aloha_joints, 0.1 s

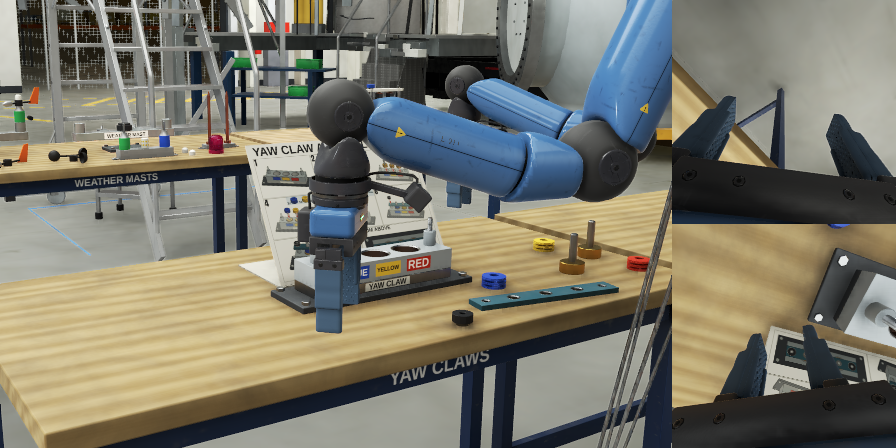R joints 21 -1 111 1 -110 -2, 401 -337 136, 0 1 -100, 32 95 1, 39. L joints 25 17 91 0 -108 -25, 490 408 149, 0 0 -100, 0 100 0, 94. Torso joints 834. Base. Camera 303 1332 463, 20 -95 -22, -98 -21 1
[0.440, 0.291, 1.588, 0.001, -1.880, -0.440, 1.00, 0.366, -0.014, 1.938, 0.009, -1.922, -0.039, 0.42, 0.834, 0.000, 0.000, 0.000]

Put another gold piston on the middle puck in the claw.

[0.440, 0.291, 1.587, 0.000, -1.879, -0.440, 1.00, 0.454, -0.047, 1.940, 0.002, -1.893, -0.130, 0.42, 0.834, 0.000, 0.000, 0.000]
